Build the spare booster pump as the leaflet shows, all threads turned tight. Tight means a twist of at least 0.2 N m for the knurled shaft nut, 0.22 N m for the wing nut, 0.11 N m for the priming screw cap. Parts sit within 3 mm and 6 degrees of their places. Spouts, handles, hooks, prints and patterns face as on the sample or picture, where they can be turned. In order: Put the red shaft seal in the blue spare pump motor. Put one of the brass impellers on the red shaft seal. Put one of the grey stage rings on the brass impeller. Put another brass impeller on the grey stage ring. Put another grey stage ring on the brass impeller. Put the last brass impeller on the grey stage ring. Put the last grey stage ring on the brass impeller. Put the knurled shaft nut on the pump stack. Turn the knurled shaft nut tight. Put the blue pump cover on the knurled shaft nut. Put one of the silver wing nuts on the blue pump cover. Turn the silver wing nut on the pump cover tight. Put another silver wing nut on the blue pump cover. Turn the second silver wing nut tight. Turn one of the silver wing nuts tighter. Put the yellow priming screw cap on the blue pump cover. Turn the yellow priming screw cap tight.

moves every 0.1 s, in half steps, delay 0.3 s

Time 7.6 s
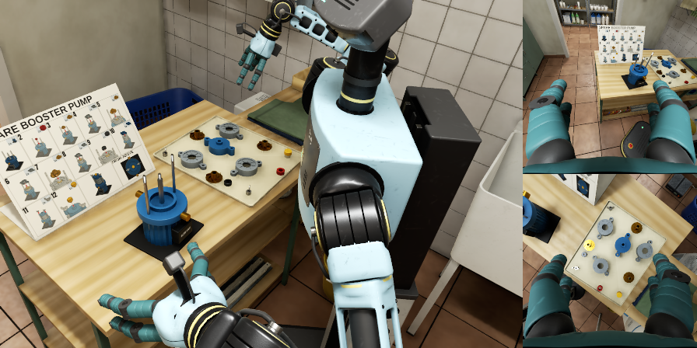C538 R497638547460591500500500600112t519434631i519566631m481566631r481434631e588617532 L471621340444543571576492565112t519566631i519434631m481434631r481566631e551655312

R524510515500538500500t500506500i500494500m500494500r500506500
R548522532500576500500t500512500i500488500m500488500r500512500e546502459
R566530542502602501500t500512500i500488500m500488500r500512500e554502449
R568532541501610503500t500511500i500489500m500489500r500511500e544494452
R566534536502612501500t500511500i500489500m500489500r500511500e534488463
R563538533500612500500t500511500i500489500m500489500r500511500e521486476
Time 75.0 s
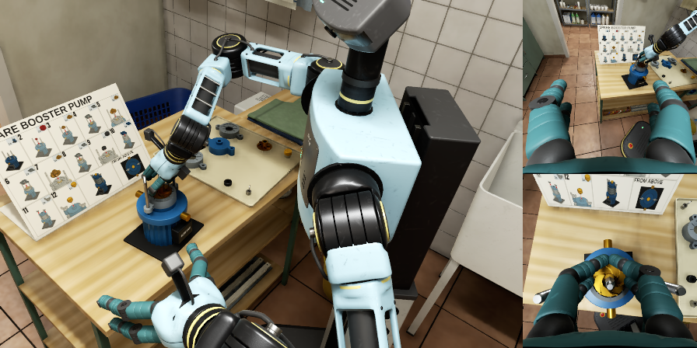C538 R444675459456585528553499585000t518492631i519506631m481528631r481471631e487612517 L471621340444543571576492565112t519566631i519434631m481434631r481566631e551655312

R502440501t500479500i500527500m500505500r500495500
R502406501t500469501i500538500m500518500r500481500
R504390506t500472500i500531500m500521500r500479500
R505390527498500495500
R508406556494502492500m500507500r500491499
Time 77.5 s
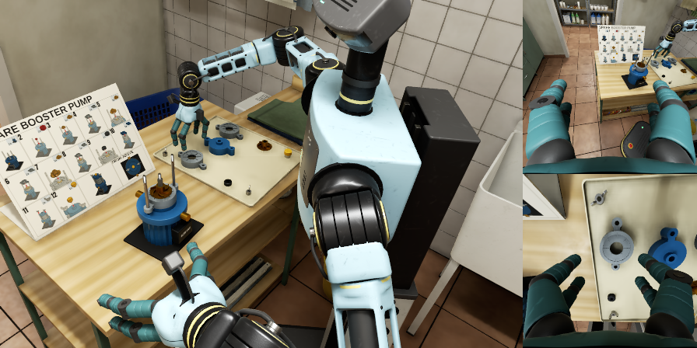C538 R455697539499600500559500581076t518454631i519546631m481546631r481454631e527615546 L471621340444543571576492565112t519566631i519434631m481434631r481566631e551655312

R503502499
hold
hold
hold
hold
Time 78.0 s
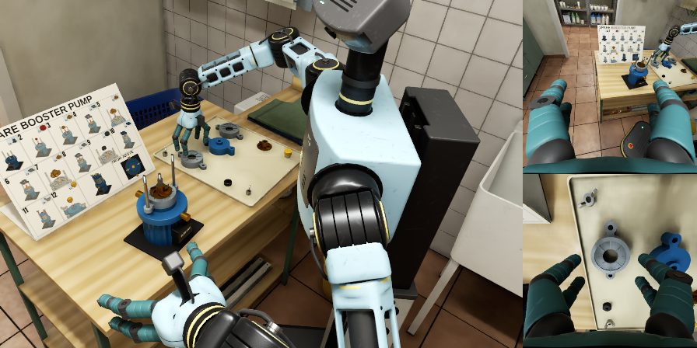C538 R455701541499600501559500581076t518454631i519546631m481546631r481454631e525615545 L471621340444543571576492565112t519566631i519434631m481434631r481566631e551655312

R501498498
R501498496
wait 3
R502516501
R502532501
R501544503
R501546503
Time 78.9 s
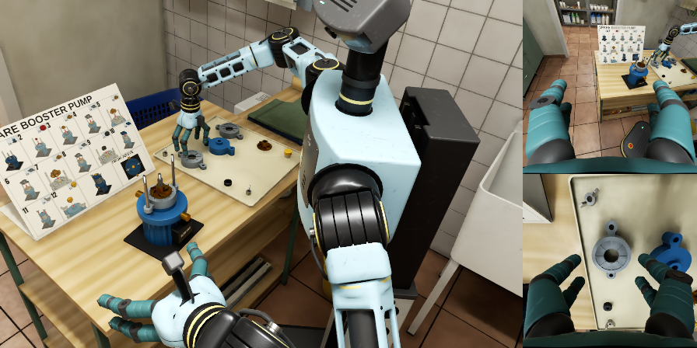C538 R455702540499600501559500581076t518454631i519546631m481546631r481454631e525615545 L471621340444543571576492565112t519566631i519434631m481434631r481566631e551655312

R502540501500502500500
R503532499
R504524501
R502518501
R502512501
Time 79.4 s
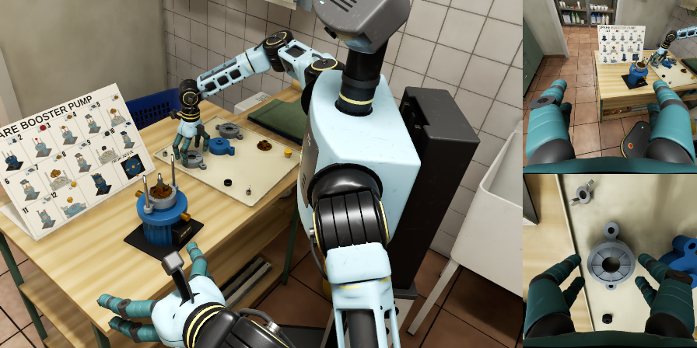C538 R455711541500600500559500580076t518454631i519546631m481546631r481454631e521618544 L471621340444543571576492565112t519566631i519434631m481434631r481566631e551655312

hold
hold
hold
Rt500505500i500495500m500495500r500505500
R501500498
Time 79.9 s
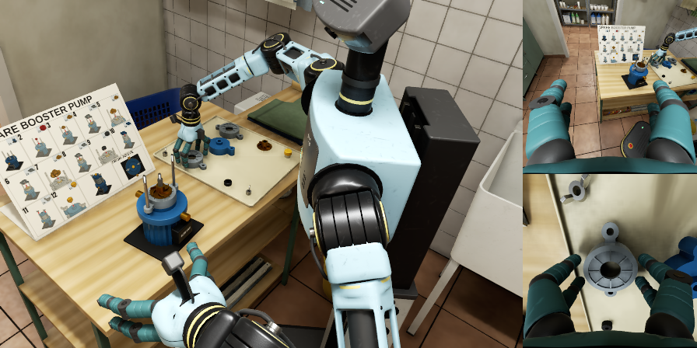C538 R455714541500600500560500580076t518454631i519546631m481546631r481454631e521619543 L471621340444543571576492565112t519566631i519434631m481434631r481566631e551655312

Rt500505500i500495500m500495500r500505500
Rt500505500i500495500m500495500r500505500
Rt500505500i500501500m500495500r500505500
Rt501500500i500501500m500499500r500505500
Rt500505500i500491500m500492500r500508500
Rt500517497i500472495m500473495r500526495
Rt500529493i500457487m500456487r500541487
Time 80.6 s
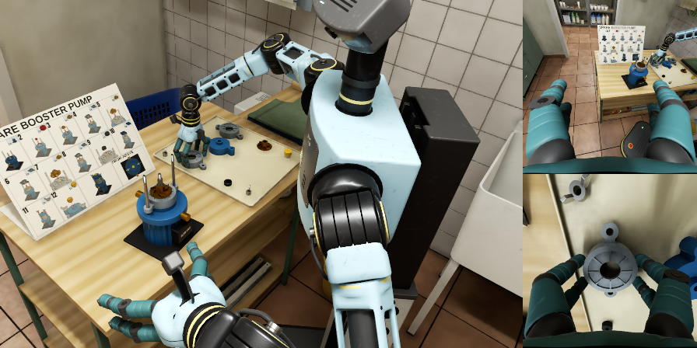C538 R455714541500600500560500580066t519461631i519542631m481541631r481461631e521619543 L471621340444543571576492565112t519566631i519434631m481434631r481566631e551655312

R502494501t500532491i500453483m500453482r500546482
R502474501r500545483
R501446496500498500500t499530492
R500416481500488500500
R501394462500476500500
R497386442500464500500
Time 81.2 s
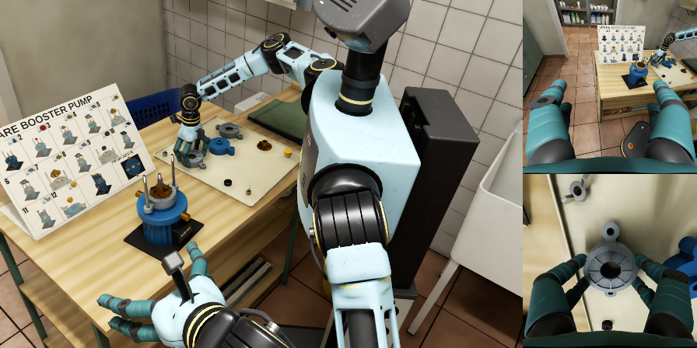C538 R455710541500600500559500581060t519463631i519539631m481539631r481463631e522618544 L471621340444543571576492565112t519566631i519434631m481434631r481566631e551655312

R495386428500456500500
R495390418501450498500
R496394414501448498500
R496398409499444497500
R495402407499442497500e468480493
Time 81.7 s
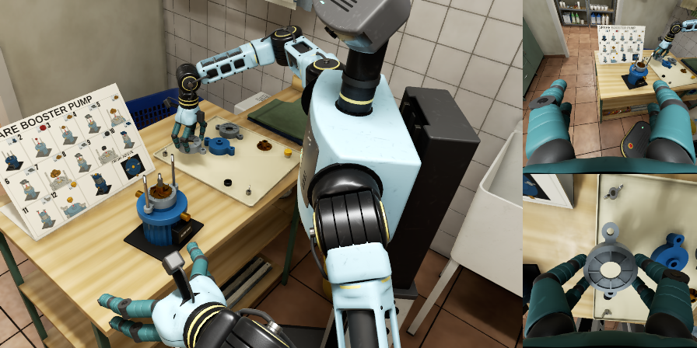C538 R454689530499600501540500592060t519463631i519539631m481539631r481463631e527613546 L471621340444543571576492565112t519566631i519434631m481434631r481566631e551655312

R495408401499440497500e461476484
R495412399500436500500e452474481
R495420394500434500500
R495428392500434500500
R495438392499434497500
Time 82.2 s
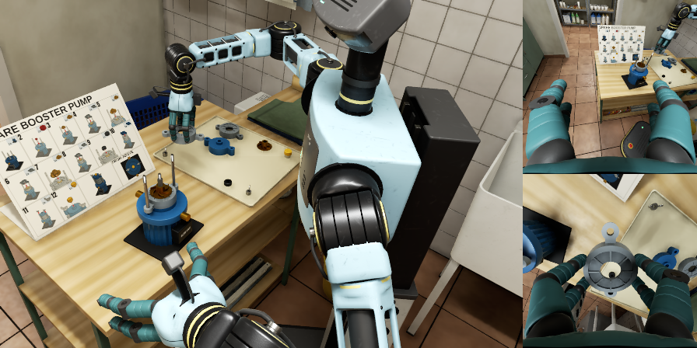C538 R453668510500600501497499600060t519463631i519539631m481539631r481463631e520608544 L471621340444543571576492565112t519566631i519434631m481434631r481566631e551655312

R495448394499434497500
R493458394498434499500
R493468394500434500500
R496480397500436500500
R496490403498440499500
